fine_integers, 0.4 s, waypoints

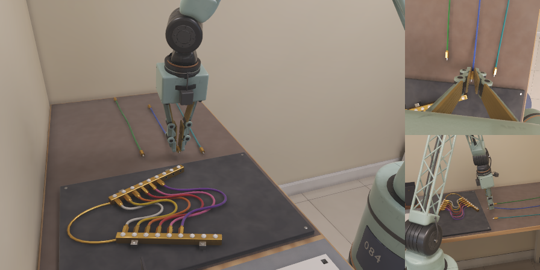R 526 -429 56, 2 -17 -98, -100 3 -3, 11. Base. Camera 751 384 547, -31 -82 -48, -94 34 2
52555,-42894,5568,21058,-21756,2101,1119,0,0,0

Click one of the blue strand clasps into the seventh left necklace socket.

55127,-28166,7773,19049,-23986,3114,0,-2,2,-2
